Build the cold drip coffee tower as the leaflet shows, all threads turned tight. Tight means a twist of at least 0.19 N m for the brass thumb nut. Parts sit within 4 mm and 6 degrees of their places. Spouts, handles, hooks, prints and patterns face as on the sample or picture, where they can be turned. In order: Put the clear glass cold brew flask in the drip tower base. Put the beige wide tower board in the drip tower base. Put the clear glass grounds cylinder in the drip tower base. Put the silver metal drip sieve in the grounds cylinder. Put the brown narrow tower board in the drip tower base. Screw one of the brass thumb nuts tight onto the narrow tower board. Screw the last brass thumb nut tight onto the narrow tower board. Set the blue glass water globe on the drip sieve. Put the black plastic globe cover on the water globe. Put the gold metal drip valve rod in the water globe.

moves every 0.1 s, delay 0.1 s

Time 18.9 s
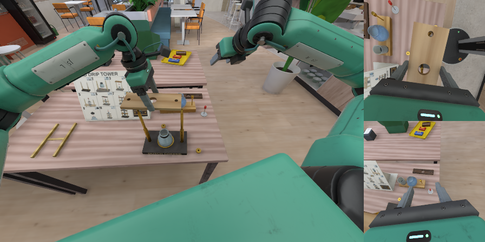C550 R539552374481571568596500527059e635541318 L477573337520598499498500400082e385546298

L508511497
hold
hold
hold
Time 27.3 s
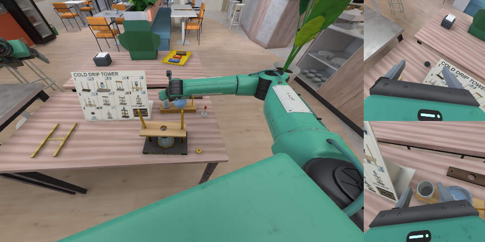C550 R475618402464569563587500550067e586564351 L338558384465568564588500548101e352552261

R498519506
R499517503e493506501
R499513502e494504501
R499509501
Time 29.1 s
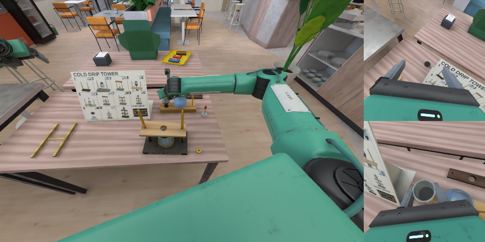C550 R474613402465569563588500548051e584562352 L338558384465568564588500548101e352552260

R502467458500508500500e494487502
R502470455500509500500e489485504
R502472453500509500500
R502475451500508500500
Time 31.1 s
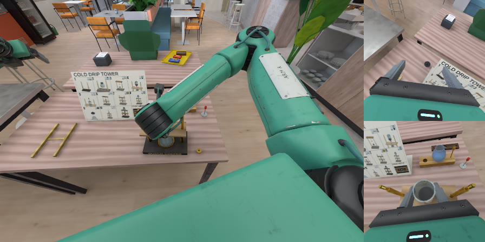C550 R480594339492569572599499512051e555533354 L338558384465568564588500548101e352551260

R502510499e498501500
R501512499e497505501
R501512499e498508502
R501509499
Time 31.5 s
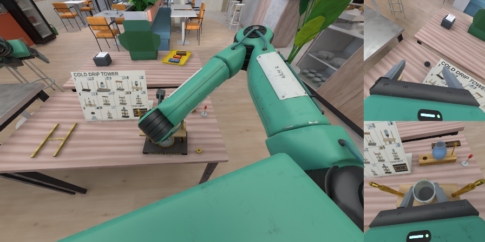C550 R480599339491569572599500512051e554533354 L338558384465568564588500548101e352551260

R502505499
hold
hold
R501500500499500500516
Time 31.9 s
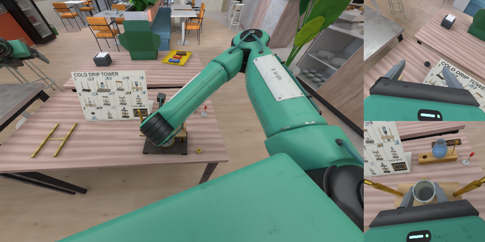C550 R480601339491569572599500512051e553535354 L338558384465568564588500548101e352551260

hold
R501500499500500500500
hold
hold
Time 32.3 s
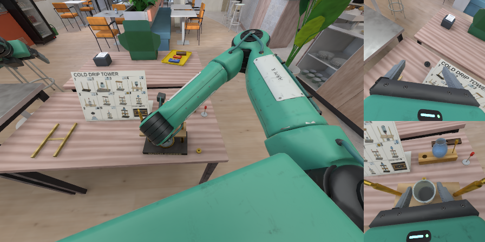C550 R480602339492570571599500512067e554535354 L338558384465568564588500548101e352551260

hold
R502488492e497488497
R503476485e493470492
R504465487e502463491
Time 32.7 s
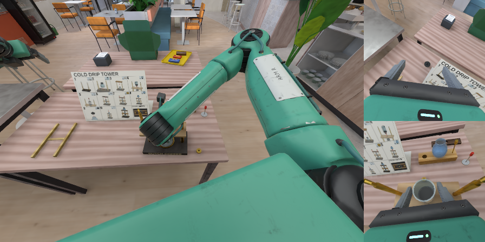C550 R480600338492570571599500512067e553533353 L338558384465568564588500548101e352551260

R505460497e515470492
R509462516499500500500e533479494
R514469532
R525483539499500500500
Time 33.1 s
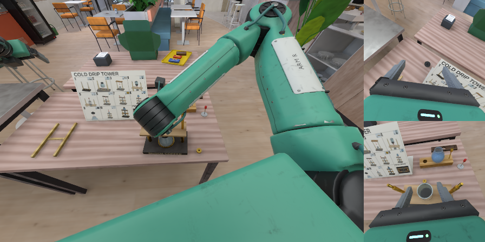C550 R482584338491570571599500512067e559519350 L338558384465568564588500548101e352551261

R534496538499499500470
R539503536e562513492
R541507535e558514488
R540508534500500500500e555516486
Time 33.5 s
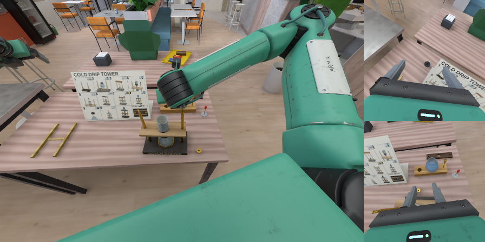C550 R494581354491571570599500513037e584521347 L338558384465568564588500548101e352551260

R540509534e553518484
R541513533499500500500e549519481
R541519530e543523481
R539524526e540523481
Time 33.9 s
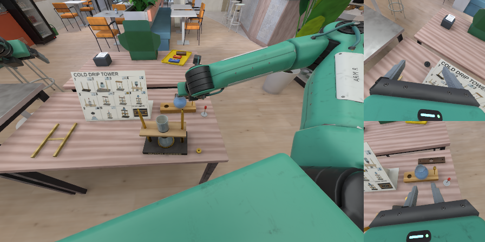C550 R511586369491572569599500513037e606528340 L338558384465568564588500548101e351551260

R538530522500499500500e534524481
R536535518e529523482
R533538514499500500500
R532538513
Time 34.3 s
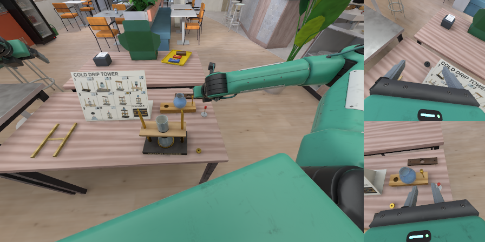C550 R527599379490572569599500514037e622539331 L338558384465568564588500548101e351551260

R529538512
R520534510500499499500
R510525508e500506501
R503513505500500500500
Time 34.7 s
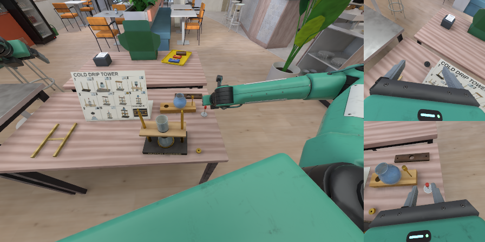C550 R538615385490573568599500514037e629547326 L338558384465568564588500548101e351551260

R500504501
hold
hold
hold
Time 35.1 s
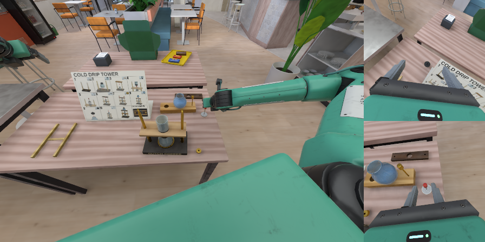C550 R539619386490573568599500514037e629548326 L338558384465568564588500548101e351551260

hold
hold
hold
R500498499
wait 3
R499507506
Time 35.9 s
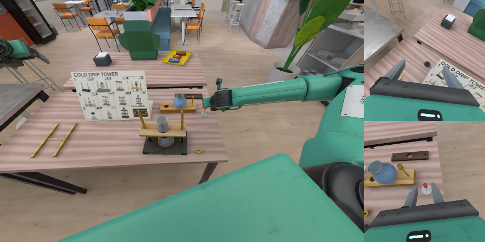C550 R539619386490573568599500514037e629547326 L338558384465568564588500548101e351551260

R498515513
R498520514
R499519511
R500515506
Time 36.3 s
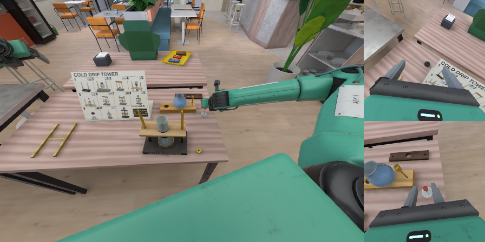C550 R538624391490573568599500514037e626549329 L338558384465568564588500548101e351551260

R500511502
R500505500
hold
hold
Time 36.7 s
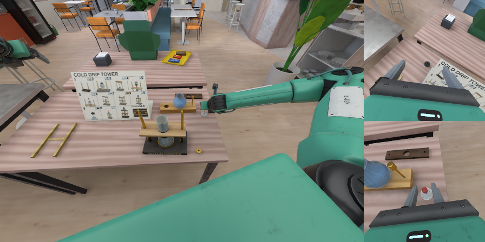C550 R538630393490573568599500514037e625552331 L338558384465568564588500548101e351551260

R500498499500500500464
hold
hold
hold
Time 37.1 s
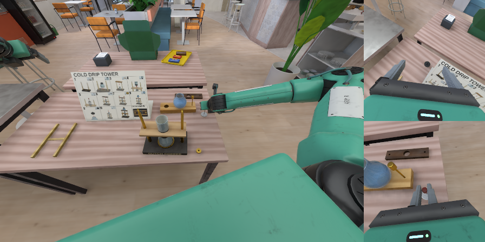C550 R538629393490573568599500514014e625551331 L338558384465568564588500548101e351551260

R500497499
R499485498e500491500
R496470496e500486499
R488461488500501500500e496485502
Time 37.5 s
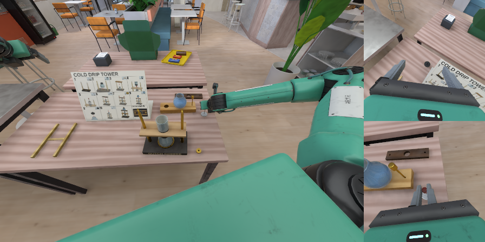C550 R538627392490573568599500514014e625550330 L338558384465568564588500548101e351551260

R479457480500502500500e490484507
R473457477500503500500e481483513
R470459475500503500500e476482516
R470461474500503500500e475480516
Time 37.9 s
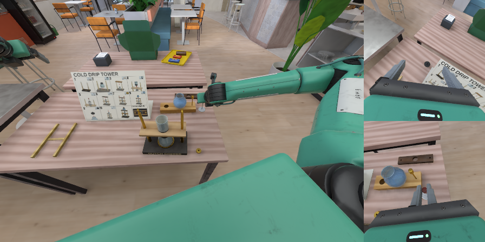C550 R530610386492573568599500512014e622543332 L338558384465568564588500548101e351551260

R470462473500503500500e470479517
R469463472500503500500e467477517
R468464471500503500500e463476517
R467466469500503500500e459476516
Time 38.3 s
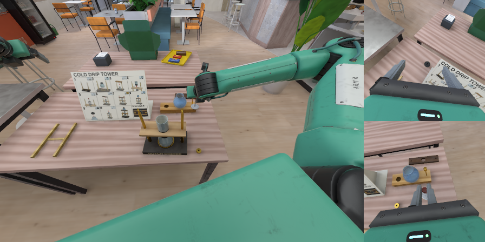C550 R517594374495573568600500507014e610534339 L338558384465568564588500548101e351551260

R466469468500503500500e455475514
R466472467e453475511
R465473466500502500500
R465474465500503500500
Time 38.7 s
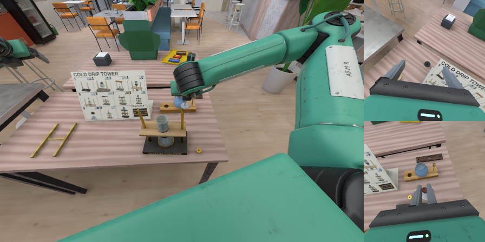C550 R503581361498573568600499503014e592522345 L338558384465568564588500548101e351551260

R465476464500503500500
R464482463500503500500e443477500
R466490464500503500500e444469492
R475502473e456478492
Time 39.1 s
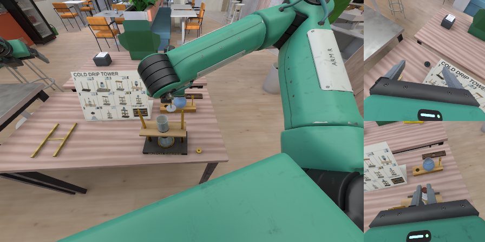C550 R488571346501573568600499499014e569513346 L338558384465568564588500548101e352551260

R486511484500501500500e472495498
R496510493
hold
R502500499
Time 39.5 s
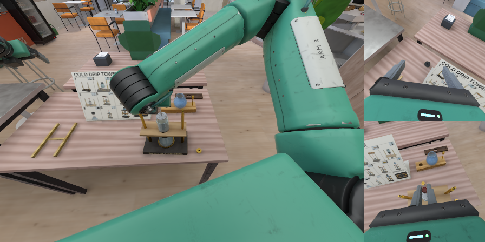C550 R480574338503573568600499497014e555507345 L338558384465568564588500548101e352551261

hold
hold
hold
hold
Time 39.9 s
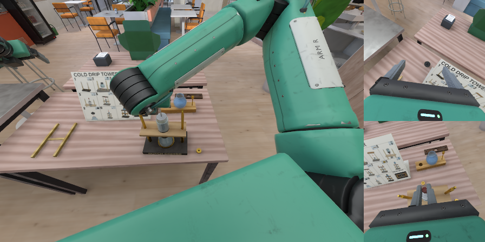C550 R480574338503573568600499497014e555507345 L338558384465568564588500548101e352551260

R502499500
hold
R502499499
hold
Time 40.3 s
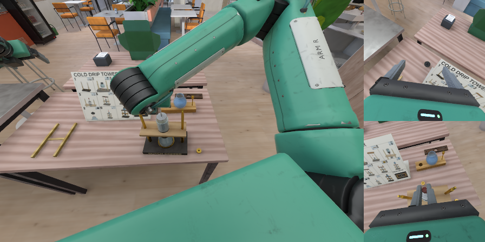C550 R480574338503573568600499497014e555507345 L338558384465568564588500548101e352551260

hold
R501505499500500501504
R501510499
R502512499
R502512499
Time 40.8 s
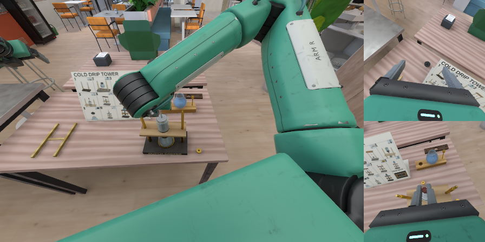C550 R480577338502573568600500497014e555509345 L338558384465568564588500548101e352551260

R501519499
R501526499
R501526499
R501523499
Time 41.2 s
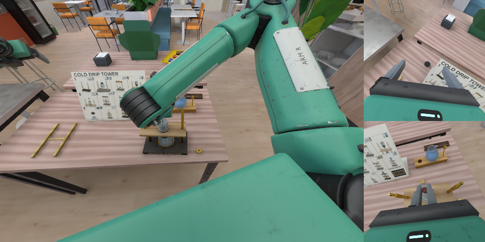C550 R480587338503573568600499497014e552514347 L338558384465568564588500548101e352551260

R501517499e495509503
R502512499
R502505499
hold
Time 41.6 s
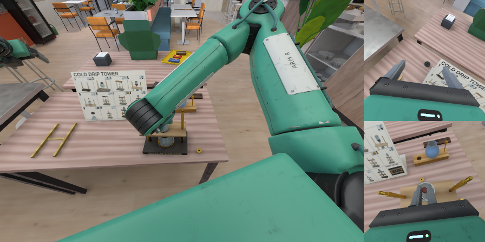C550 R480593338502573568600500497014e550518349 L338558384465568564588500548101e352551260

hold
hold
R501502499500500500510
R501502499500500500508
hold
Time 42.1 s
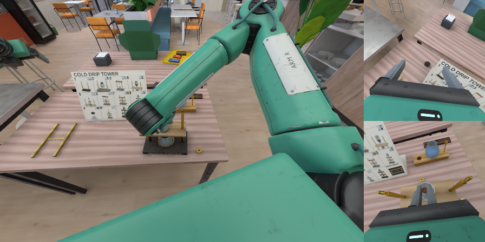C550 R480593338502573568600500497018e549518349 L338558384465568564588500548101e352551261

R502499500
hold
hold
hold
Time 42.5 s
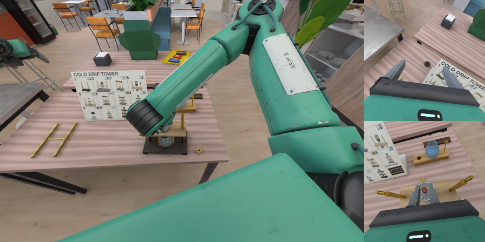C550 R480594338502573568600500497022e549518349 L338558384465568564588500548101e352551260

hold
R501487493
R501476490499498500500
R501473507497492500500
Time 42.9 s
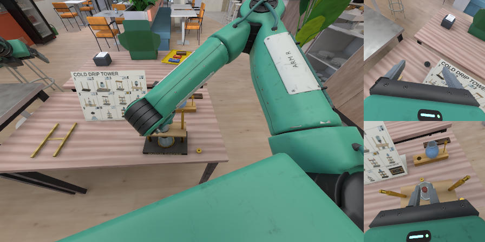C550 R480590337502573568600500497022e549517348 L338558384465568564588500548101e352551260

R502478530495486499500
R504484544494483499500e558503500
R507491546495482499540e555508498
R510499545495482498540e551514498
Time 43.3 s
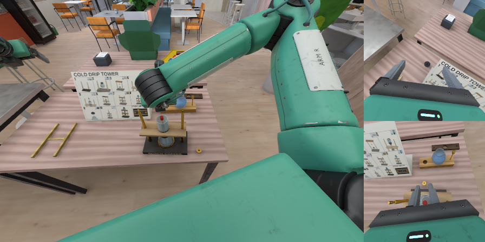C550 R480582350490578561598499518024e566515348 L338558384465568564588500548101e352551260

R513506543495483497540e547519498
R516511543495483497520e542522497
R519514543496482497500e537521495
R519515542496482496500e530520496
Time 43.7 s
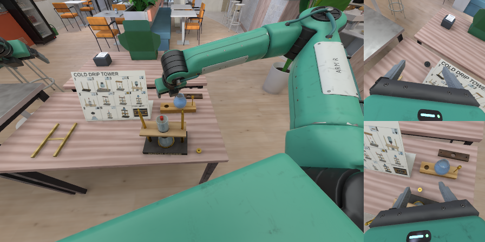C550 R486586368479583551591497542076e587522346 L338558384465568564588500548101e352551260

R519515542496482496500e524518496
R519516542495483496500e519516497
R519515542495483496500e512516499
R519514542496482496500e507516501
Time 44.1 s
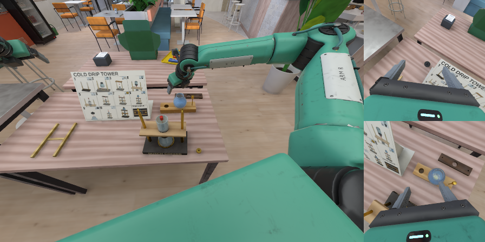C550 R494593387472588538577497564076e598529344 L338558384465568564588500548101e351551260

R519515541496482497500e502517503
R519516540496483497500
R519517540496483496500
R517519539497482495500
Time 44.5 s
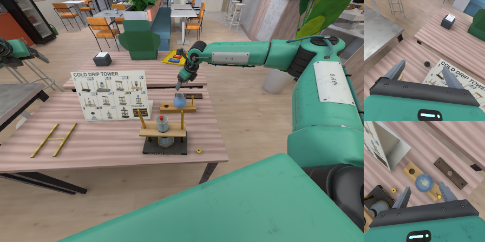C550 R502600405468592524557498582076e600536345 L338558384465568564588500548101e351551260

R516522536497482495500
R515527534497482495500
R514530532498482495500
R513534530499482494500
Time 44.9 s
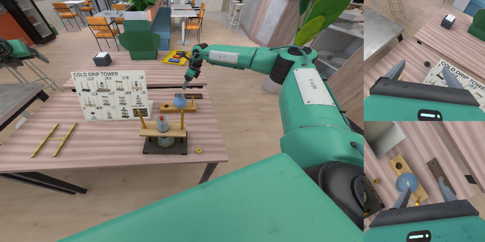C550 R509610421470595511534500594076e592544349 L338558384465568564588500548101e351551260

R513537529500483494500
R512539528500483494500
R511538525499484494500
R506533516500488496500
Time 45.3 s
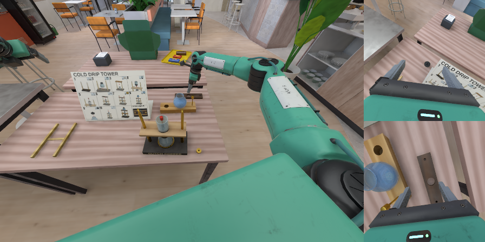C550 R514627434476597502509500600076e577555354 L338558384465568564588500548101e351551260

R502526508501493498500
R502514503
hold
R501499498
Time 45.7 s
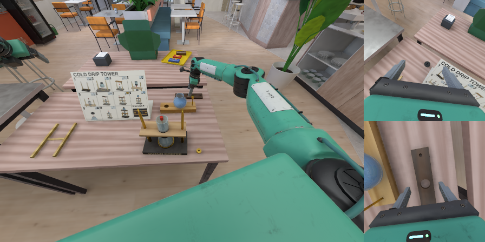C550 R515636438479598500500500600076e566563355 L338558383465568564588500548101e351551260

hold
hold
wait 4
R500498498
hold
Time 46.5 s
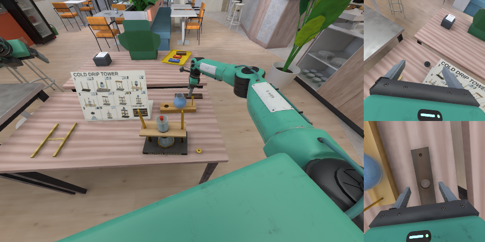C550 R515636437479598500500500600076e566563355 L338558384465568564588500548101e351551260

hold
R501499499
R500504499
R498511500
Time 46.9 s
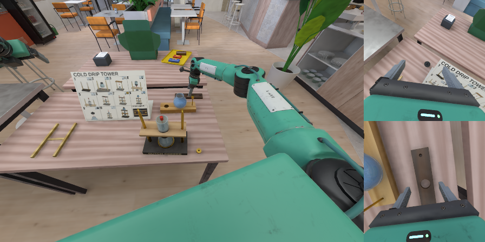C550 R515636438479598500500500600076e566563355 L338558384465568564588500548101e351551260

R497516500500501499500
R497517500
R499515499
R500511498
